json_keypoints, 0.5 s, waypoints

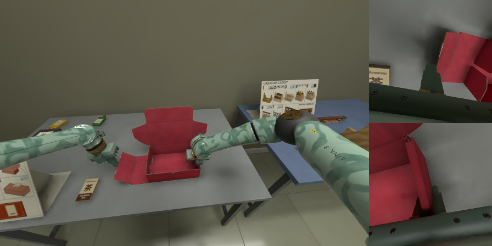R 521 -102 21, 33 1 -94, -1 -100 -1, 10. L 507 295 67, 0 -20 -98, 1 -98 20, 0. Base. Camera 148 -7 604, 76 -7 -65, -9 -100 0
{"right": {"points": [481.2, -103.5, 134.3, 520.8, -87.1, 21.3, 520.7, -117.2, 20.9]}, "left": {"points": [507.1, 319.7, 184.7, 506.9, 285.5, 69.2, 506.6, 305.0, 65.2]}, "base": [0.0, 0.0, 0.000]}

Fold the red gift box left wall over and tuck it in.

{"right": {"points": [481.0, -104.7, 122.2, 522.5, -88.8, 9.8, 522.3, -117.8, 9.3]}, "left": {"points": [507.8, 314.7, 163.0, 508.0, 240.4, 68.3, 507.8, 257.1, 57.3]}}
